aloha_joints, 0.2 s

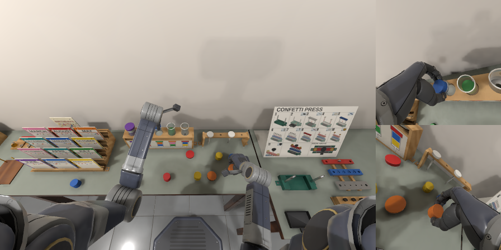R joints 42 -17 -23 101 9 -51 -25, 398 -229 861, 0 0 -100, 100 1 0, 32, tips 15 21 124, 24 68 126, 7 68 125, -10 40 63, -21 39 56. L joints -6 27 -9 85 -18 -81 35, 572 158 997, 0 0 -100, -92 -38 0, 36, tips 15 -20 125, 24 -70 125, 6 -71 125, -10 -41 56, -22 -42 51. Torso joints 734. Base. Head 0 52. Camera 108 0 1588, 61 0 -79, 0 -100 0
[-0.104, 0.466, -0.152, 1.479, -0.312, -1.413, 0.615, 0.37, 0.015, -0.020, 0.125, 0.024, -0.070, 0.125, 0.006, -0.071, 0.125, -0.010, -0.041, 0.056, -0.022, -0.042, 0.051, 0.724, -0.290, -0.406, 1.757, 0.149, -0.883, -0.435, 0.33, 0.015, 0.021, 0.124, 0.024, 0.068, 0.126, 0.007, 0.068, 0.125, -0.010, 0.040, 0.063, -0.021, 0.039, 0.056, 0.734, 0.000, 0.000, 0.000, 0.001, 0.908]

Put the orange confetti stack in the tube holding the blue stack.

[-0.102, 0.474, -0.150, 1.500, -0.308, -1.437, 0.603, 0.50, 0.015, -0.014, 0.125, 0.024, -0.078, 0.125, 0.006, -0.079, 0.125, -0.010, -0.041, 0.059, -0.021, -0.041, 0.052, 0.696, -0.257, -0.531, 1.852, 0.017, -0.994, -0.234, 0.17, 0.016, 0.034, 0.122, 0.023, 0.061, 0.124, 0.007, 0.064, 0.124, -0.010, 0.040, 0.060, -0.020, 0.040, 0.055, 0.734, 0.000, 0.000, 0.000, 0.000, 0.906]
